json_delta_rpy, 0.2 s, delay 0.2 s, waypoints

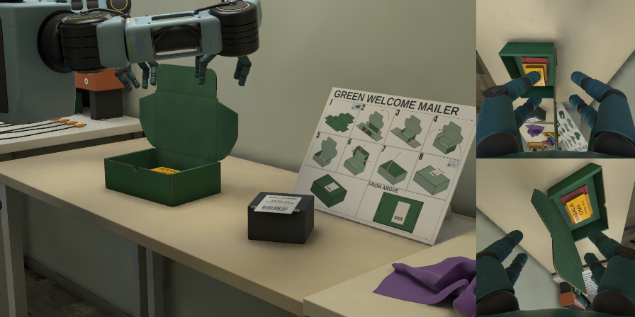R 522 -142 297, 7 33 -94, -89 45 9, 84, tips 19 -50 131, 19 50 131, -19 50 131, -19 -50 131. L 538 174 251, 1 -34 -94, 100 0 0, 39, tips 19 28 131, 19 -27 131, -19 -28 131, -19 28 131. Base. Camera -772 -1395 524, 71 66 -23, 68 -74 -1

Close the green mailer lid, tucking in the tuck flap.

{"right": {"position": {"x": 18.8, "y": -32.9, "z": -43.7}, "rotation": {"roll": -1.4, "pitch": -4.9, "yaw": 26.5}, "thumb": {"thumb_x": 0.0, "thumb_y": -0.3, "thumb_z": 0.0}, "index": {"index_x": 0.0, "index_y": -0.3, "index_z": 0.1}, "middle": {"middle_x": 0.0, "middle_y": -0.3, "middle_z": 0.0}, "ring": {"ring_x": 0.0, "ring_y": -0.5, "ring_z": 0.0}}, "left": {"position": {"x": -0.2, "y": 0.7, "z": 0.3}, "rotation": {"roll": 0.2, "pitch": 0.3, "yaw": 0.4}, "grip": 0.36, "thumb": {"thumb_x": 0.0, "thumb_y": 1.0, "thumb_z": 0.2}, "index": {"index_x": 0.0, "index_y": -0.4, "index_z": 0.1}, "middle": {"middle_x": 0.0, "middle_y": 0.1, "middle_z": -0.3}, "ring": {"ring_x": 0.0, "ring_y": -0.4, "ring_z": -0.3}}, "base": {"forward": 0.0, "left": -0.2, "turn_left": 0.0}}
